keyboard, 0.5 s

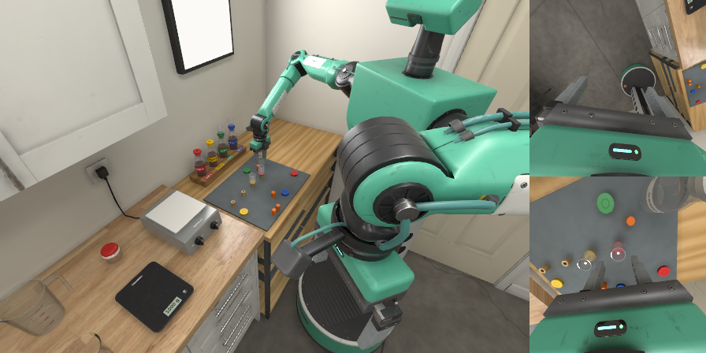R -28 794 1111, 0 100 0, 64 0 77, 50. L 101 343 171, 0 100 0, -30 0 95, 110. Base. Camera 932, -1 64 77, 100 1 0

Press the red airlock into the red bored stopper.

R> d2 f10 s1
